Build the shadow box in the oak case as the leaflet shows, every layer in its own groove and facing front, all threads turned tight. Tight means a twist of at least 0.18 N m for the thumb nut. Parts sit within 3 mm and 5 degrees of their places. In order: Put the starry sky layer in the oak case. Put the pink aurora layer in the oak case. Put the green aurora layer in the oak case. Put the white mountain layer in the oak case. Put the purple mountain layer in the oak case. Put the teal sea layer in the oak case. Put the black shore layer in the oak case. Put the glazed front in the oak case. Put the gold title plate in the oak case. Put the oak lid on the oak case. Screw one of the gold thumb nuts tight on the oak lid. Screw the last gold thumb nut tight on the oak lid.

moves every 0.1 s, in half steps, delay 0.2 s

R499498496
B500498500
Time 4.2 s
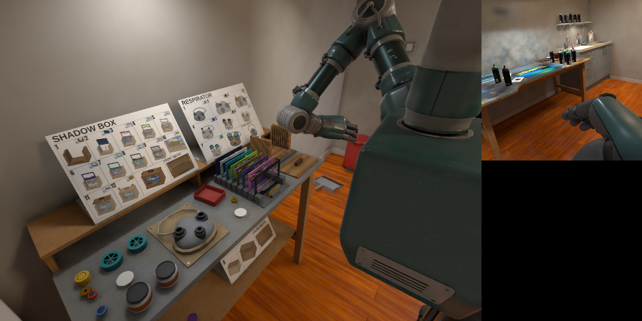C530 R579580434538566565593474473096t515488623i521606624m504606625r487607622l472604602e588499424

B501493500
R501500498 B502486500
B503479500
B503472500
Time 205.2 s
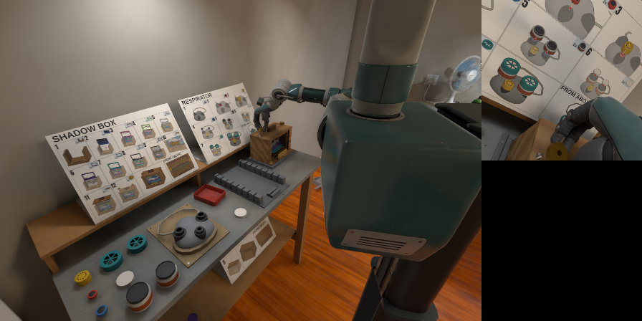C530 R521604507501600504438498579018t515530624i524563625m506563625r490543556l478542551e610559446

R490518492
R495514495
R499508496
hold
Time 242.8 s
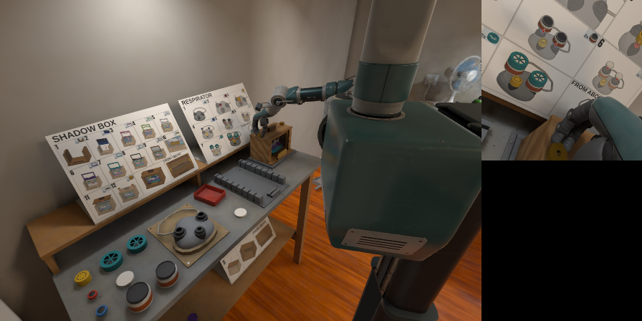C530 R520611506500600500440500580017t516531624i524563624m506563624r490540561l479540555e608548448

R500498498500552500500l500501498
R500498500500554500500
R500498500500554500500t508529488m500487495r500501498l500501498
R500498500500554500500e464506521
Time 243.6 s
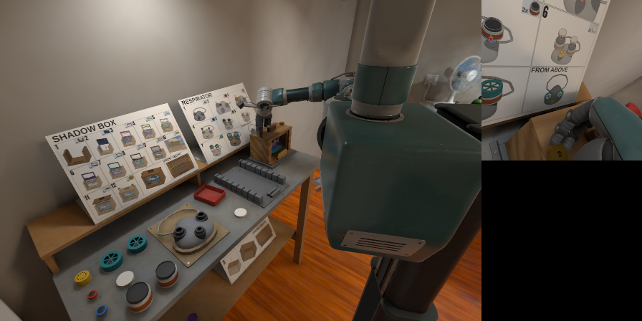C530 R519611506499600500507500600016t510532623i524561624m506564625r490542556l478541551e598548454

hold
R503498497500504498500t514529488m499486494r500501500
hold
hold
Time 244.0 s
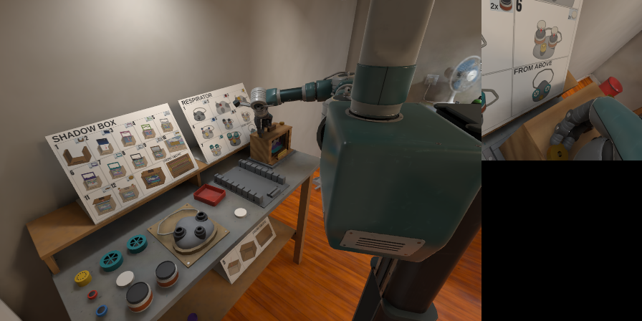C530 R519611506499600500526500597016t510531623i524561624m506564625r490542556l478542551e593548457

R502498500500474500500
R502498500500450500500t510523492i498492497m500489495
R504498499500458502500t503508498i499497499m500496499
Rt497500500i500499500m500501501
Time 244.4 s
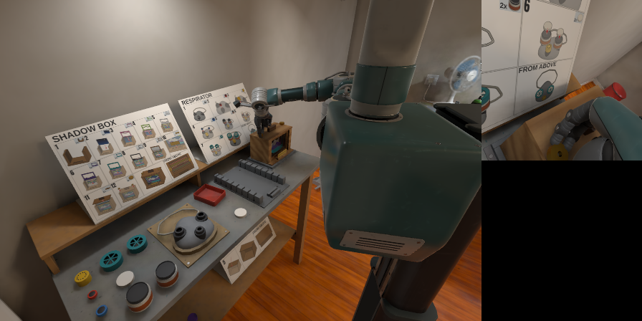C530 R519611506500600500515500599016t513531624i524562624m505563625r490543556l478542551e594548456

Rt496499500i500500499m500503501
Rt497499499i500501500m500503500
R501498498502500500500t498499499i500502500m500503500
Rt499499499i500503500
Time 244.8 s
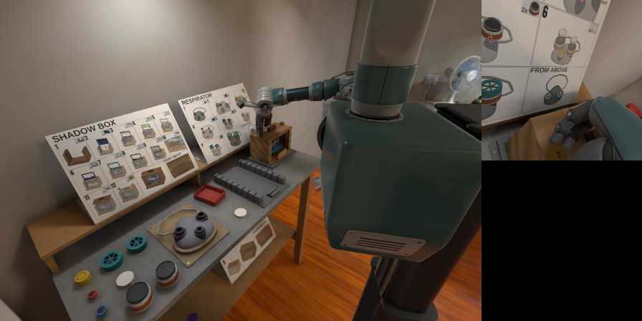C530 R519611506499600500502500600021t512528624i525563624m506565625r490543556l478542551e598547454

Ri500501500
hold
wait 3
R499486496t502493501i500507501m500506500r500500503l501498502
R501472496t503490501i500511501m500509500r500498506l501498506
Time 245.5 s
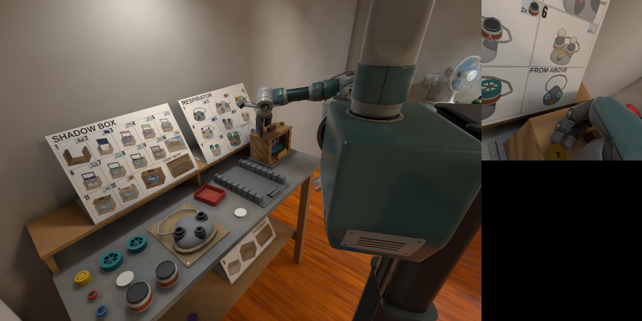C530 R520611506500600501502499600024t511527623i525565624m506567625r490543556l478542551e598547454

R503452495504500499500i499510501m501508500r500499503
R509438494508498500500t502496500i499505500r500497504l500500503
R524426490515496501500r500498504l500500502
R545426483521494501500i500501500r500499504
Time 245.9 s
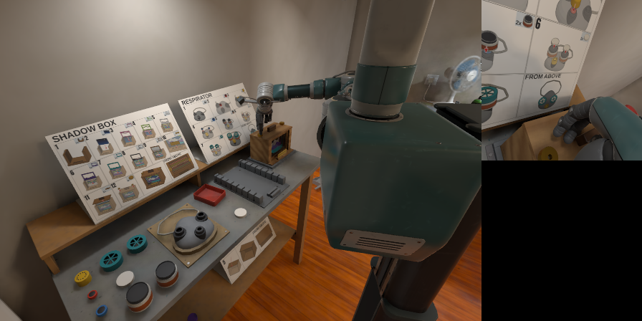C530 R520604506500600502502498600043t514517624i524576626m506576625r490542561l479539556e599547454

R571442477525494500500l500500502
R586462473527494500500
R594478471525494500500r500500501
R590486472523496501500l501500501
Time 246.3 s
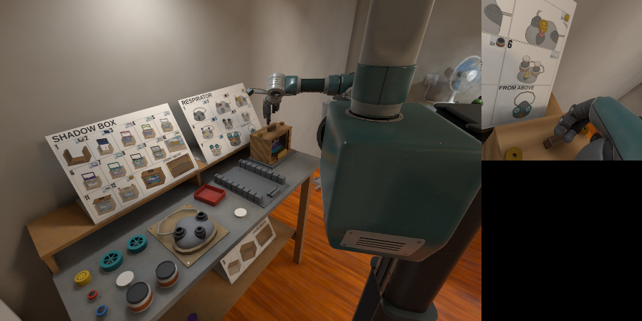C530 R530591504499599517498483599045t515517624i524577626m506577625r490540565l478539559e609546447

R579490477518496500500
R561494481514496499500
R544496485
R528498489504500499500
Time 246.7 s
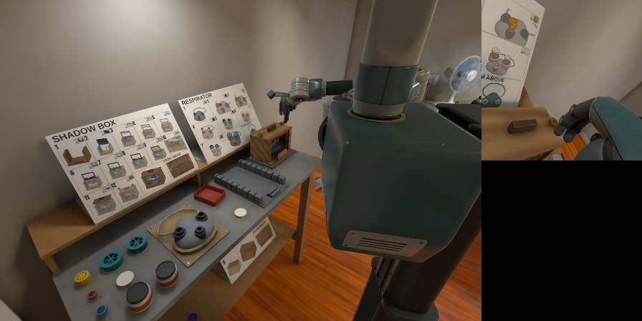C530 R547588499498595532495468595045t515517624i524577626m506577625r490540566l479539560e626542431

R513498495
hold
hold
hold
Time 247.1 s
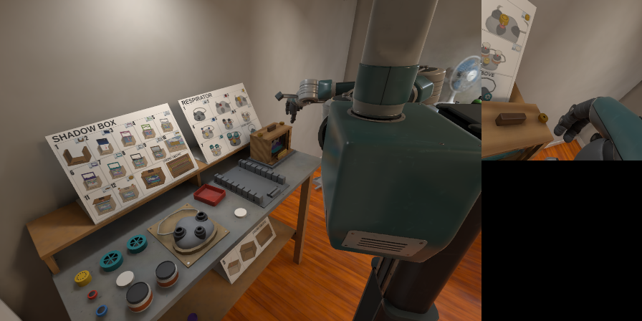C530 R553588498498594534494466594045t515517624i524577626m506577625r490540566l479539560e632541423

hold
hold
R496498499
hold
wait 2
